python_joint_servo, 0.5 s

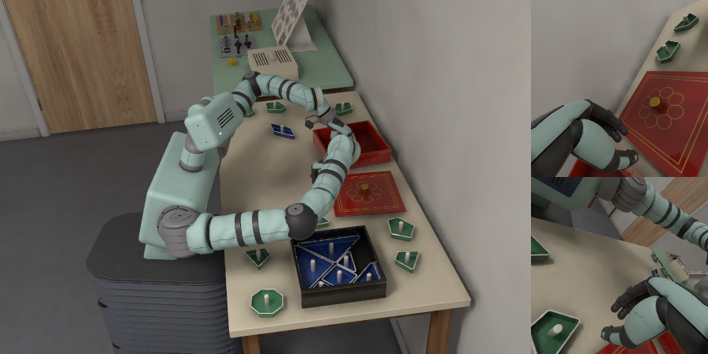R joints 115 30 -69 76 153 -92 -29, 489 94 916, 0 0 -100, -60 80 0, 21, tips 13 23 105, 18 56 105, 3 57 106. L joints 91 97 -56 118 105 -76 61, 560 288 927, 0 0 -100, -98 18 0, 22, tips 13 -22 104, 18 -56 105, 3 -57 106. Torso joints 100. Base. Camera 519 -1284 1924, -12 81 -57, 99 9 -7
right.servo_j([2.000, 0.518, -1.198, 1.320, 2.678, -1.604, -0.514])
right.gripper.move(0.021)
right.move_thumb(0.013, 0.023, 0.105)
right.move_index(0.018, 0.056, 0.105)
right.move_middle(0.003, 0.057, 0.106)
left.servo_j([1.582, 1.687, -0.974, 2.056, 1.833, -1.326, 1.069])
left.gripper.move(0.022)
left.move_thumb(0.013, -0.022, 0.104)
left.move_index(0.018, -0.056, 0.105)
left.move_middle(0.003, -0.057, 0.106)
torso.move(0.100)
base.move(0.000, 0.000, 0.000)

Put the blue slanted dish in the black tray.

right.servo_j([1.993, 0.534, -1.195, 1.335, 2.680, -1.604, -0.517])
right.gripper.move(0.022)
right.move_thumb(0.013, 0.022, 0.105)
right.move_index(0.018, 0.057, 0.105)
left.servo_j([1.596, 1.670, -0.976, 2.059, 1.829, -1.355, 1.096])
base.move(-0.025, 0.113, 0.168)
